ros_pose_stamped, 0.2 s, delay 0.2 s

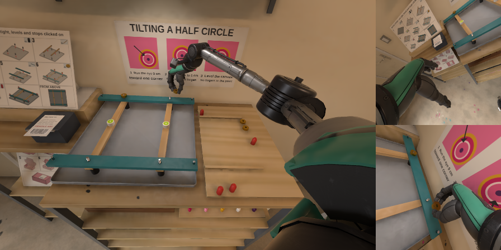R 675 -368 122, 0 0 -100, 98 21 0, 20, tips 15 30 124, 23 65 125, 6 65 125, -10 43 56, -22 42 51. L 398 323 217, 0 -1 -100, -93 37 0, 96, tips 15 12 123, 21 -106 124, 4 -106 125, -13 -107 122, -28 -104 102. Base. Head -33 38. Camera 111 -47 492, 61 -43 -67, -54 -84 5
right_pose: {position: {x: 0.6749, y: -0.3677, z: 0.1220}, orientation: {x: 0.630, y: 0.776, z: -0.002, w: 0.000}}
right_gripper: {position: 0.0202}
right_thumb: {thumb_x: 0.0152, thumb_y: 0.0297, thumb_z: 0.1238}
right_index: {index_x: 0.0233, index_y: 0.0652, index_z: 0.1250}
right_middle: {middle_x: 0.0057, middle_y: 0.0647, middle_z: 0.1250}
right_ring: {ring_x: -0.0100, ring_y: 0.0433, ring_z: 0.0556}
right_little: {little_x: -0.0218, little_y: 0.0417, little_z: 0.0510}
left_pose: {position: {x: 0.3984, y: 0.3230, z: 0.2175}, orientation: {x: 0.562, y: -0.827, z: 0.002, w: 0.004}}
left_gripper: {position: 0.0960}
left_thumb: {thumb_x: 0.0150, thumb_y: 0.0120, thumb_z: 0.1231}
left_index: {index_x: 0.0211, index_y: -0.1057, index_z: 0.1242}
left_middle: {middle_x: 0.0040, middle_y: -0.1062, middle_z: 0.1253}
left_ring: {ring_x: -0.0125, ring_y: -0.1069, ring_z: 0.1215}
left_little: {little_x: -0.0281, little_y: -0.1044, little_z: 0.1022}
base: {forward: 0.0000, left: 0.0000, turn_left: 0.000}
head: {pan: -0.574, tilt: 0.663}

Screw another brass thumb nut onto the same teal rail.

right_pose: {position: {x: 0.6915, y: -0.3432, z: 0.1050}, orientation: {x: 0.630, y: 0.776, z: -0.001, w: 0.003}}
right_gripper: {position: 0.0052}
right_thumb: {thumb_x: 0.0161, thumb_y: 0.0438, thumb_z: 0.1197}
right_index: {index_x: 0.0224, index_y: 0.0592, index_z: 0.1236}
right_middle: {middle_x: 0.0057, middle_y: 0.0580, middle_z: 0.1227}
right_ring: {ring_x: -0.0104, ring_y: 0.0430, ring_z: 0.0556}
right_little: {little_x: -0.0213, little_y: 0.0415, little_z: 0.0512}
left_pose: {position: {x: 0.3981, y: 0.3228, z: 0.2177}, orientation: {x: 0.562, y: -0.827, z: 0.003, w: 0.004}}
base: {forward: -0.0001, left: -0.0002, turn_left: 0.000}
